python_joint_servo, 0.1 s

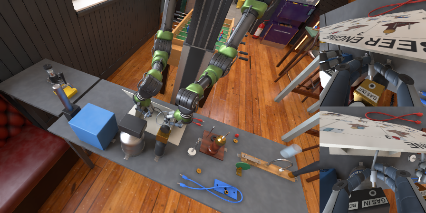R joints -12 27 71 -29 -104 -92, 604 -130 214, -11 19 -97, -11 97 20, 7, tips 0 -11 143, 12 12 146, -12 14 147. L joints -17 31 66 -10 -103 -81, 604 12 216, -12 -48 -87, 4 87 -49, 6, tips 0 11 141, 12 -11 146, -12 -14 147. Torso joints 828. Base. Camera 1060 64 862, -63 -17 -76, -36 93 10
right.servo_j([-0.215, 0.479, 1.240, -0.499, -1.819, -1.606])
right.gripper.move(0.007)
right.move_thumb(0.000, -0.011, 0.143)
right.move_index(0.012, 0.012, 0.146)
right.move_middle(-0.012, 0.014, 0.147)
left.servo_j([-0.290, 0.535, 1.144, -0.170, -1.791, -1.411])
left.gripper.move(0.006)
left.move_thumb(0.000, 0.011, 0.141)
left.move_index(0.012, -0.011, 0.146)
left.move_middle(-0.012, -0.014, 0.147)
torso.move(0.828)
base.move(0.000, 0.000, 0.000)

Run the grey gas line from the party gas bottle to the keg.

right.servo_j([-0.215, 0.528, 1.155, -0.506, -1.824, -1.589])
right.gripper.move(0.000)
right.move_thumb(0.000, 0.006, 0.134)
right.move_index(0.012, -0.003, 0.139)
right.move_middle(-0.012, -0.005, 0.139)
left.servo_j([-0.285, 0.552, 1.102, -0.169, -1.762, -1.415])
left.gripper.move(0.000)
left.move_thumb(0.000, -0.014, 0.127)
left.move_index(0.012, 0.013, 0.133)
left.move_middle(-0.012, 0.014, 0.132)
